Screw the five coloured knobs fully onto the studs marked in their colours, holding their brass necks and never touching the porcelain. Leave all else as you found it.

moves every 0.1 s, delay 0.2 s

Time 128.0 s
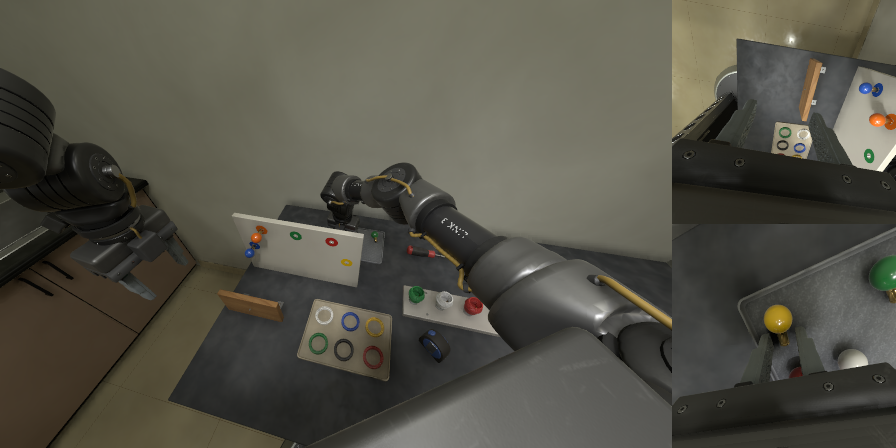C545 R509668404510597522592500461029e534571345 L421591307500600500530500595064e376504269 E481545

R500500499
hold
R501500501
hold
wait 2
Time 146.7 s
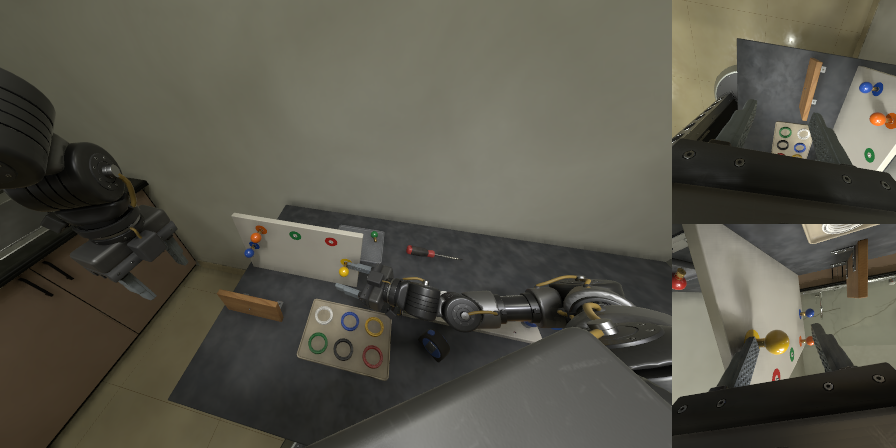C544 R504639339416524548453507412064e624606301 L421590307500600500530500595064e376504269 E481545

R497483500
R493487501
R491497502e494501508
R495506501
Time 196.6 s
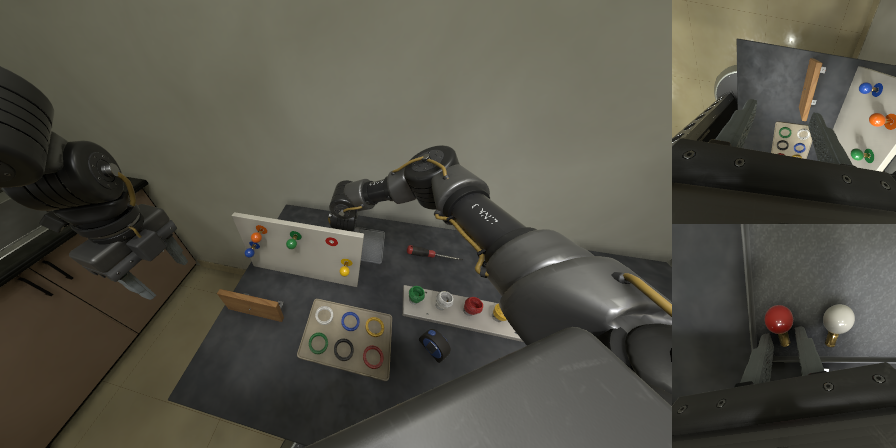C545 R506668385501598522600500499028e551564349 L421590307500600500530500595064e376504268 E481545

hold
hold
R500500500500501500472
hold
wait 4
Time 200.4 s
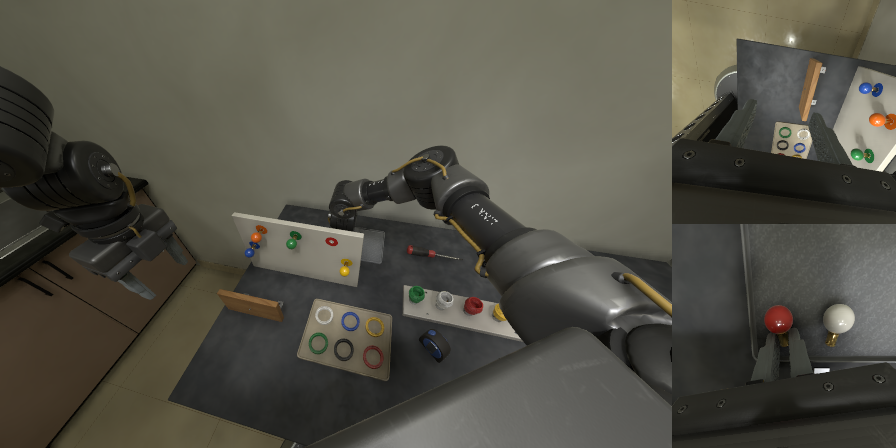C545 R506668385501598522600500498012e551564349 L421590307500600500530500595064e376504268 E481545

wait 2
R500482500
R500463500
R500445500499499500500e510459503
R500436498499497500500e511454501
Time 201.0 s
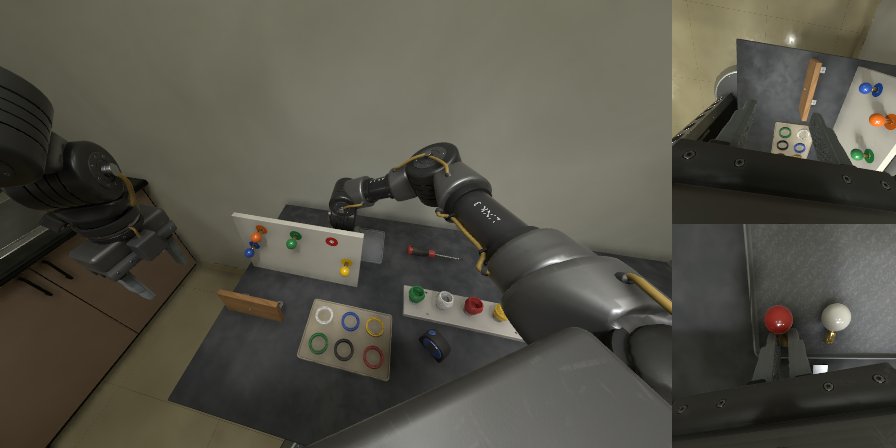C545 R506663385501597522600500498011e551562349 L421590307500600500530500595064e376504268 E481545

R502434495497489499500e513450498
R503438491495478497500e511454496
R504445487492468496500e510458494
R505452483491462496500e511460492
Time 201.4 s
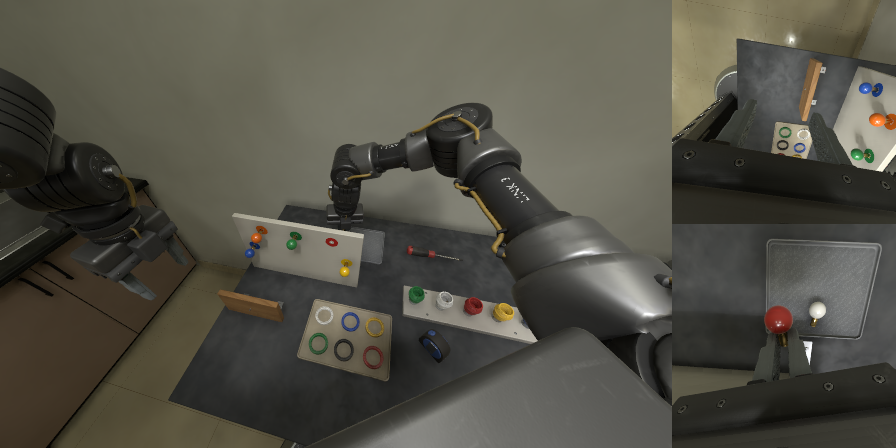C545 R507638384499598520600499509011e556544350 L421590307500600500530500595064e376504269 E481545

R505458480491458496500
R506459478492457497500
R505460476492457498500
R505463474492457498500
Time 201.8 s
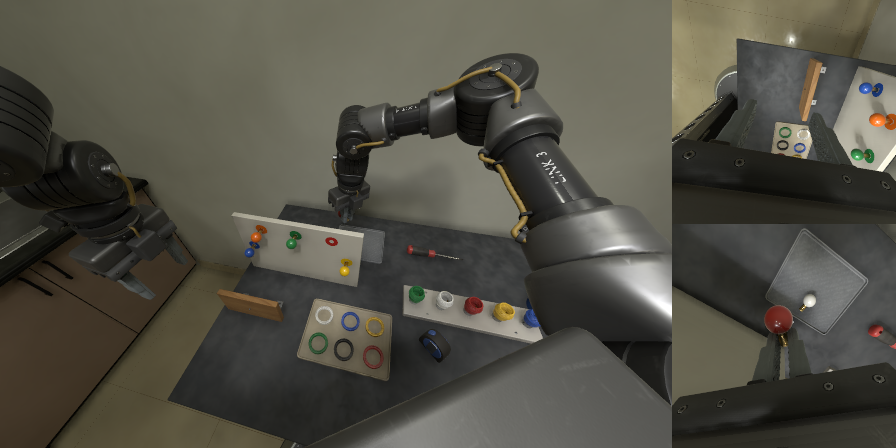C545 R508619377497600508580498560011e561527346 L421590307500600500530500595064e376504268 E481545

R504467473492456498500
R503471472492456498500
R501476472493457498500
R499481472494457498500
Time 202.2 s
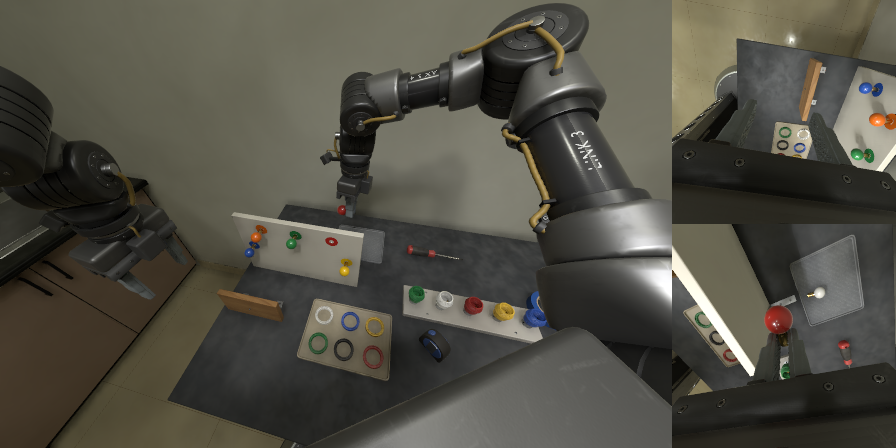C545 R510604367499600496531504595011e563515342 L421590307500600500530500595064e376504268 E481545

R498487473494457497500e482479489
R496492474494457496500e476480488
R494498475494458495500
R492505475495458493500
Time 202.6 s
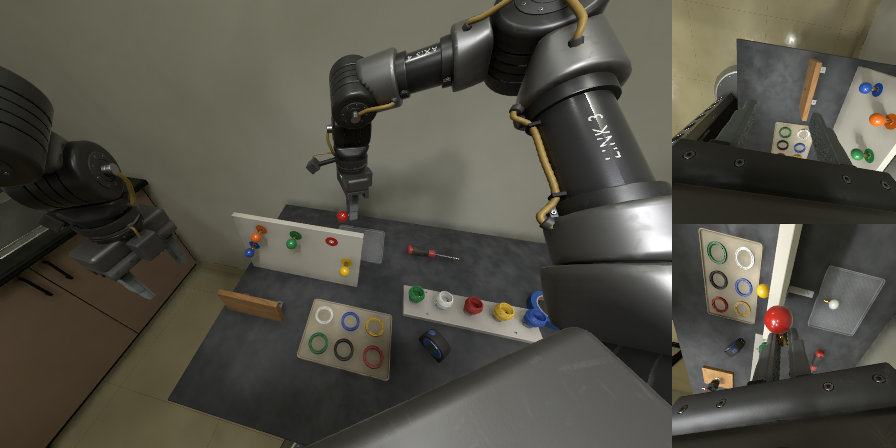C545 R510597355507599489471512595011e559506338 L421590307500600500530500595064e376504268 E481545

R490511476496458492500
R489516477495458492500
R489522479495459491500
R491527483495462491500
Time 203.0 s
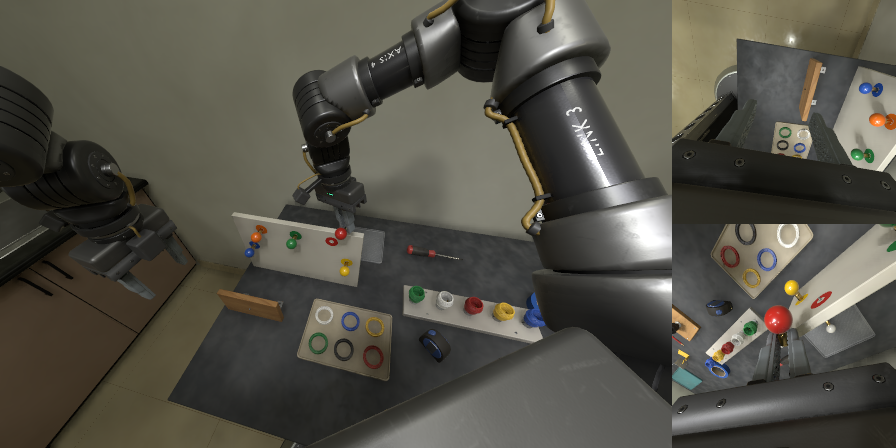C545 R507600345523597492424523561011e545501333 L421590307500600500530500595064e376504268 E481545

R499529493497475494500
R506526503
R507515506500498500500
R505506504
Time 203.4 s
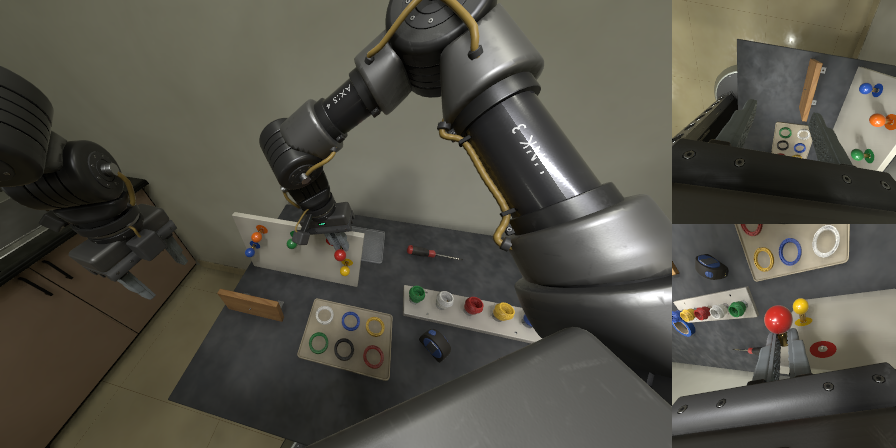C544 R505611341536593499409535521011e529505331 L422590307500600500530500595064e377504269 E481545

hold
hold
hold
hold
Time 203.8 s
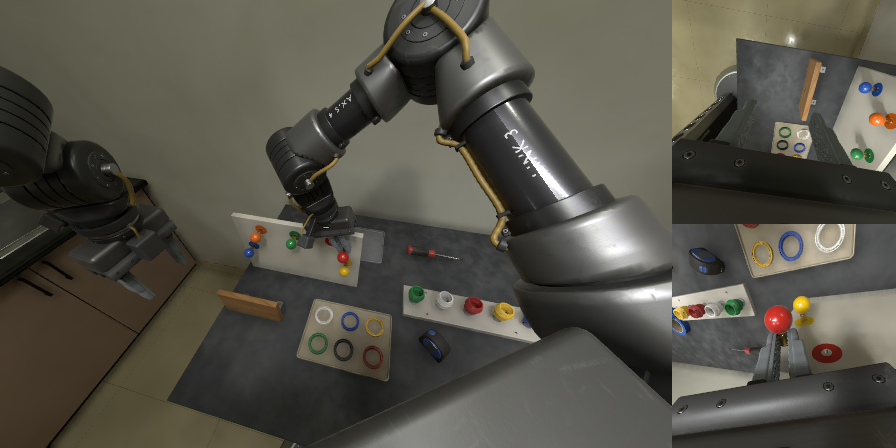C545 R506614342535594500408535520011e528508332 L421590307500600500530500595064e376504268 E481545

R496502502
R491504504
R485505505
R482506506500501501500
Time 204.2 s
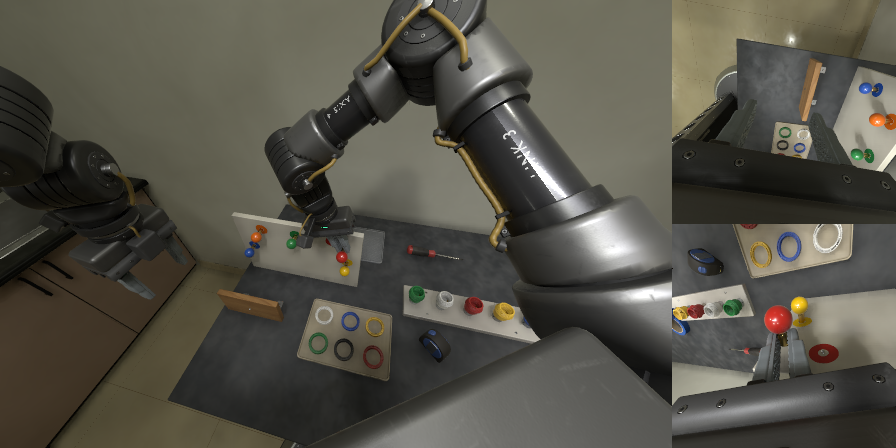C545 R504614342535594500408535521011e528508332 L421590307500600500530500595064e376504268 E481545

R482507508
R484507509
R491504509
R497502508
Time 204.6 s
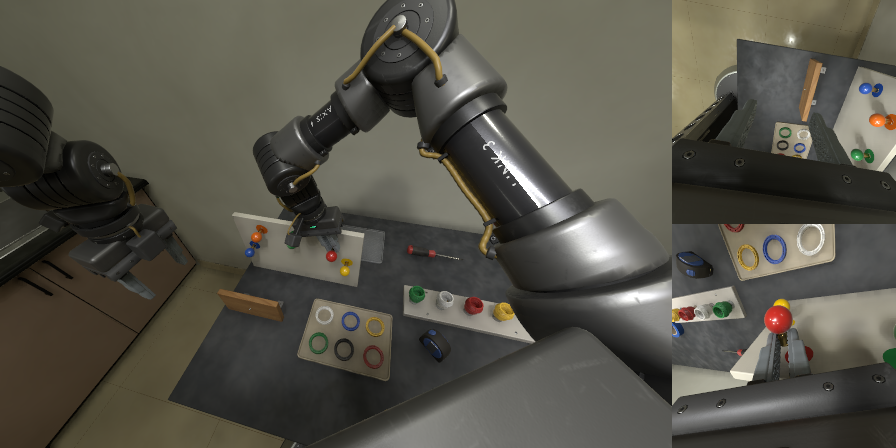C545 R498617345535594499408534521011e523512332 L422590307500600500530500595064e376504268 E481545

R500500506
hold
hold
hold
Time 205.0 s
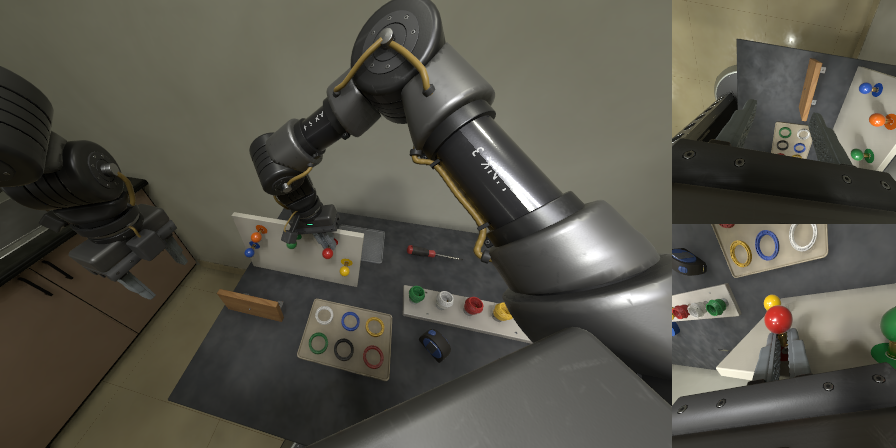C545 R496618348535594499408534521011e520514332 L421590307500600500530500595064e376504268 E481545

hold
R501499501
R501499502
R501500503
R501500503500500502500
R501500503500500503500
R501500503501500505500
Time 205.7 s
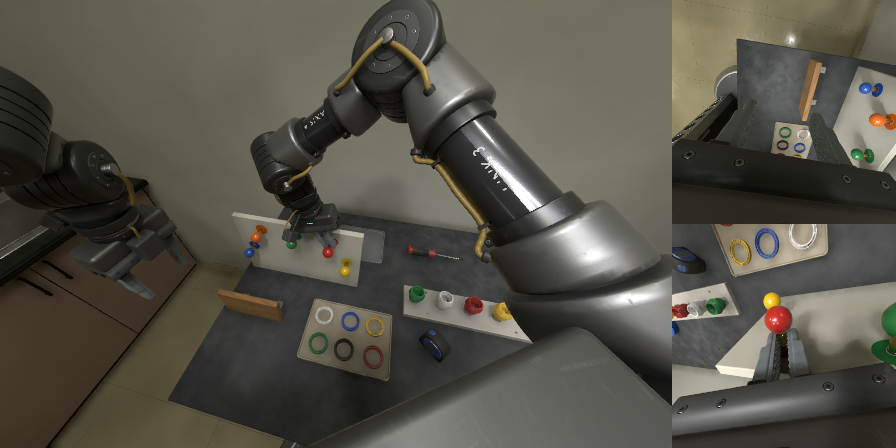C545 R496617349535594499408534521011e520514332 L421590307500600500530500595064e376504268 E481545

R500500502502500508500
R500500502503500512500
R500500502503500515500
R500500502504500516500
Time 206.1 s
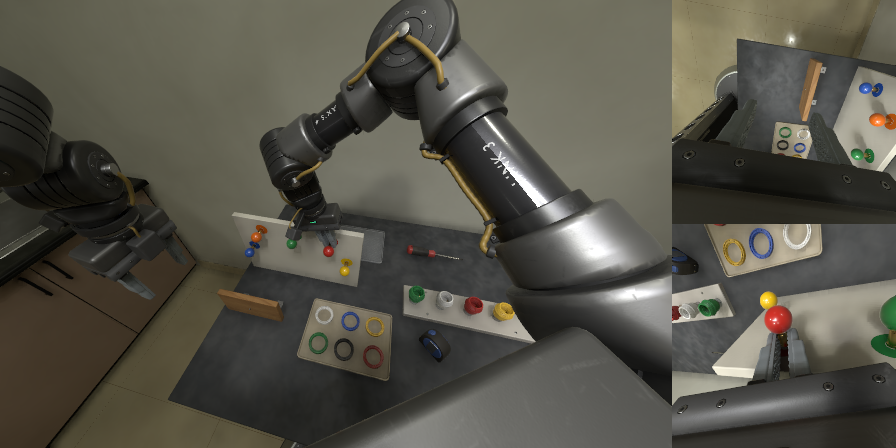C544 R497618350528596500406527522011e526513335 L422590307500600500530500595064e376504269 E481545

R500500502504500516500
R500500502504500516500
R500500502504500516500
R500500502504500517500
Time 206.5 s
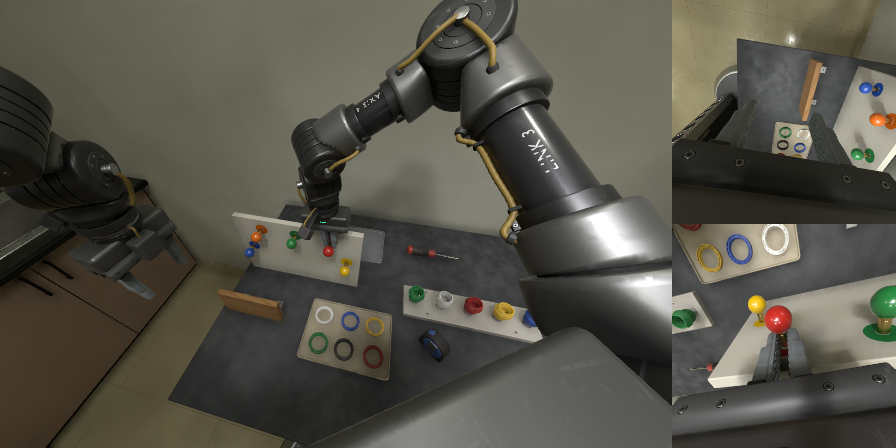C544 R496618350506600505403504522011e542511339 L421590307500600500530500595064e376504269 E481545

R500500502504500517500
R500500502504500517500
R500500502504500515500
R500500502502500510500
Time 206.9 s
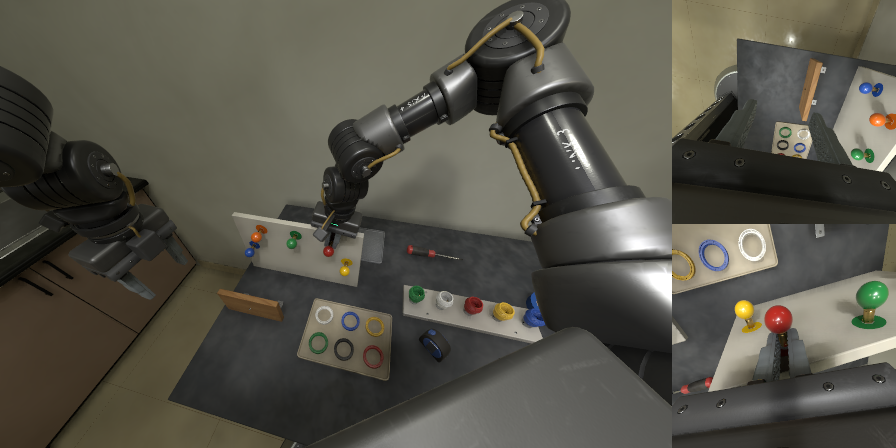C544 R496618350482598511404480522011e559514342 L421590307500600500530500595064e376504269 E481545

R500500502501500504500
hold
hold
hold
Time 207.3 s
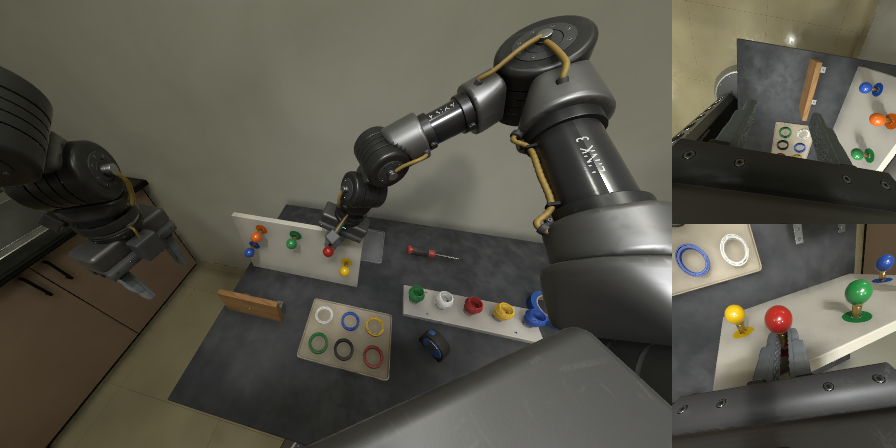C545 R496617350468594514409465521011e569518343 L421590307500600500530500595064e376504269 E481545

R500500500
R500500498
hold
hold
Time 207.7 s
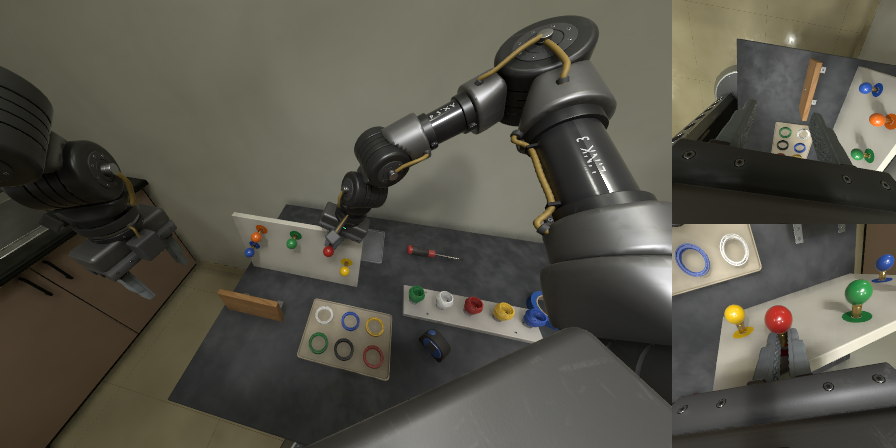C545 R496617350468594514409465521011e570518343 L421590307500600500530500595064e376504268 E481545

hold
R500500499
R500500501
hold
R500500501500500500521
hold
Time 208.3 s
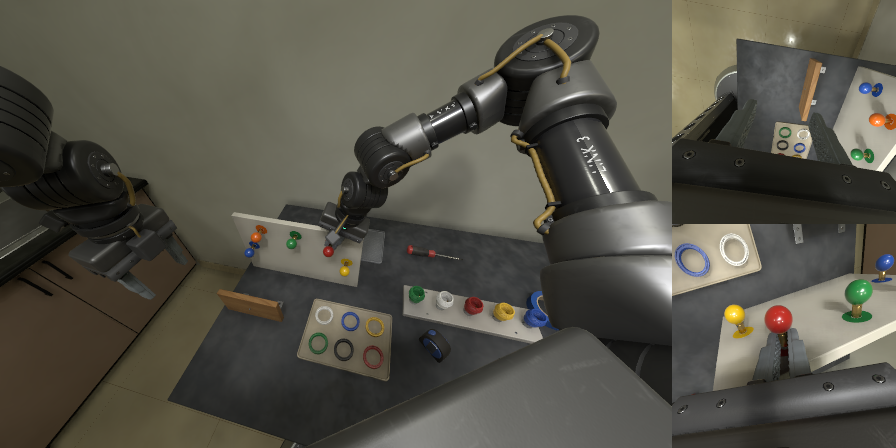C545 R496617349468594514409465521011e570518343 L421590307500600500530500595064e376504268 E481545

hold
hold
hold
hold
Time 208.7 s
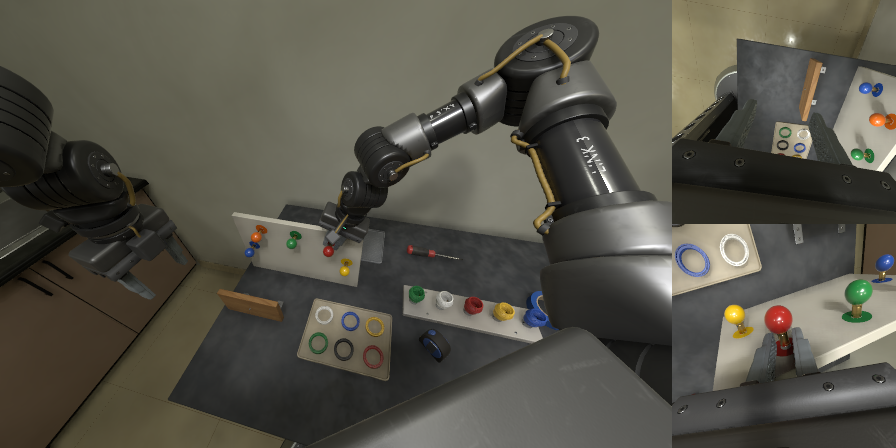C545 R496617350468594514409465521028e570518343 L421590307500600500530500595064e376504268 E481545

R502499500
R503494499
R504488496500501500500
R505482493500504500500
R505481490500510499532
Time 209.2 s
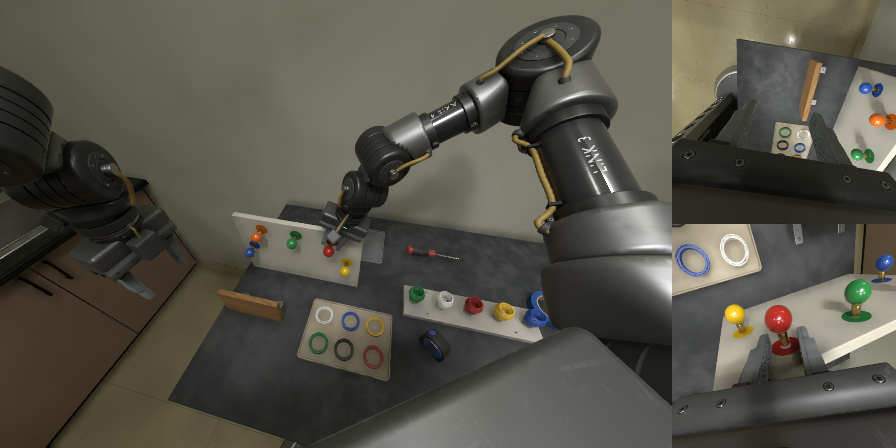C545 R496617349468594514409465521032e571517342 L422590307500600500530500595064e376504268 E481545

R501486485499521499500
R497493481498532500500
R495498482497537500500e460481493
R496500486497539500500e456482491
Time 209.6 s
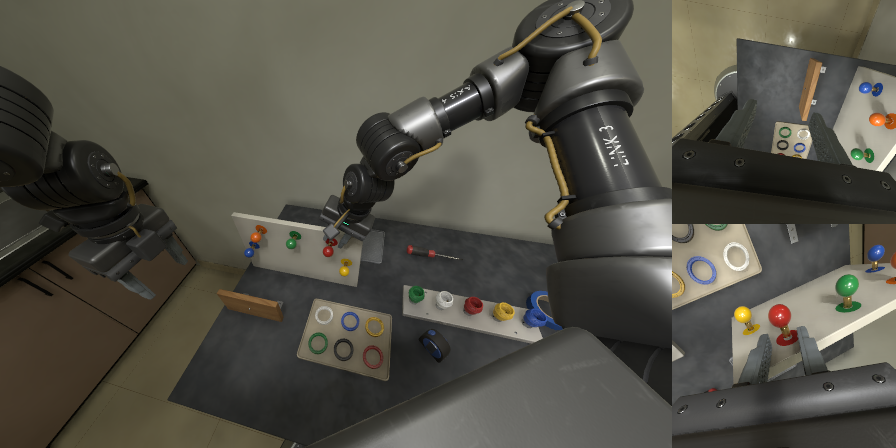C545 R498610346470594518413466535032e569511340 L421590307500600500530500595064e376504268 E481545

R497501490497540500500e456486490
R498501494497539500500e462490491
R498502497496539500500e466494491
R499503499497539500500
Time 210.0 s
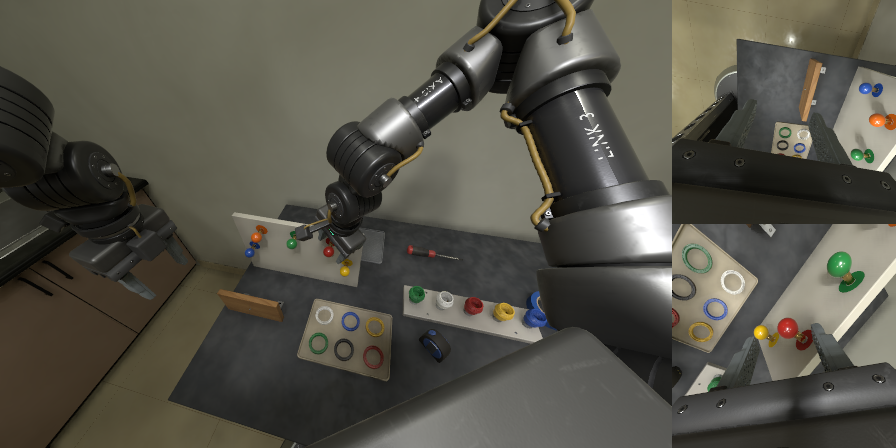C545 R496610339483595527444468577064e553504336 L422590307500600500530500595064e376504269 E481545

R500506501497539500500
R500507502497537501500
R501509504498528500500
R502508505499518500500
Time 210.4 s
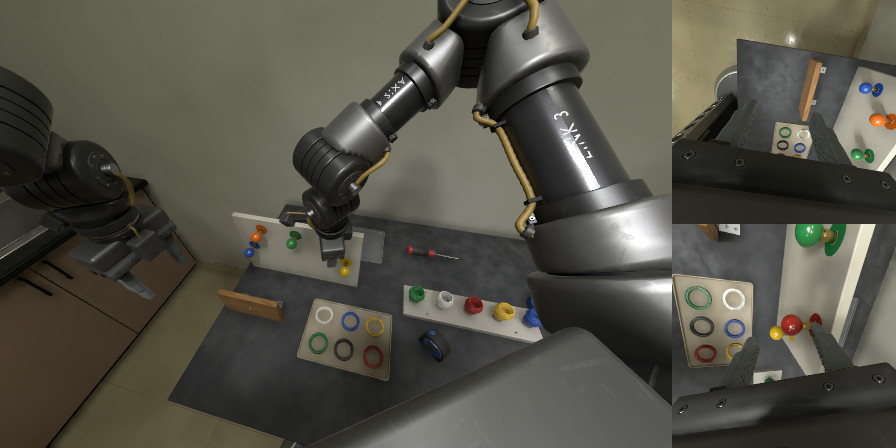C545 R496611339498596528493472596064e540503334 L421590307500600500530500595064e376504268 E481545

R502506504
R501502501500503500500
hold
hold
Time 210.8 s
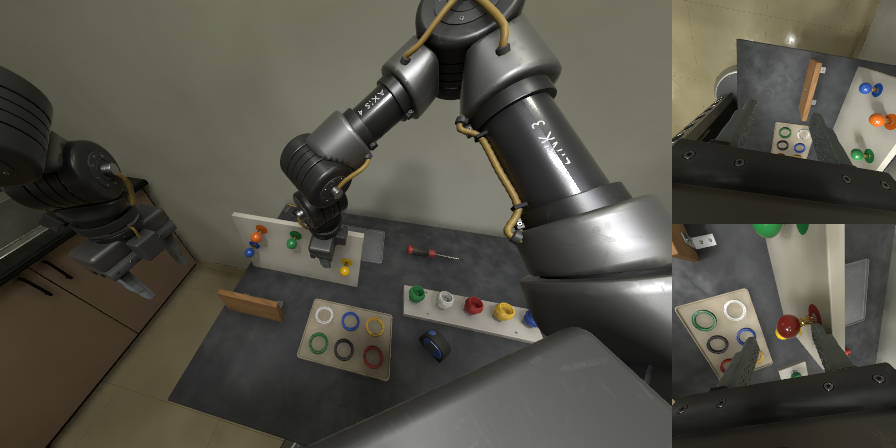C545 R496614340506597525522474594064e537507335 L421590307500600500530500595064e376504268 E481545

hold
R494502503500499500500e495500499
R489504505e491502499
R489506504500499500500
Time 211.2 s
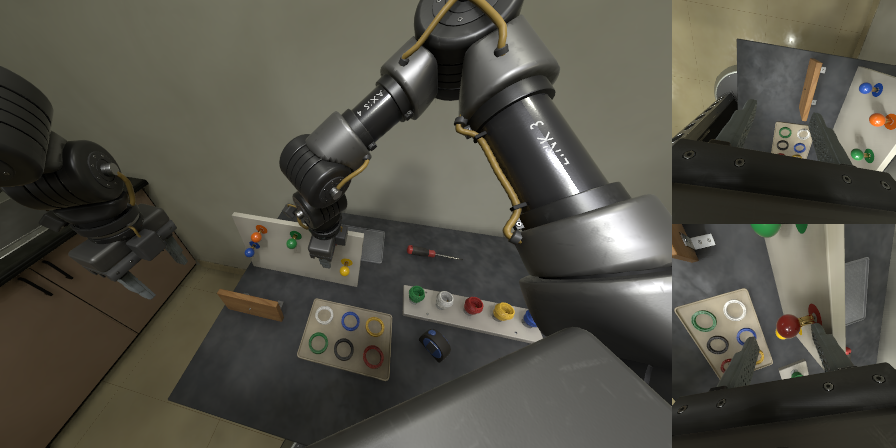C545 R496614340506597525522474594064e537507335 L422590307500600500530500595064e376504268 E481545

R493506502
R497507501
R500507500
R505505498
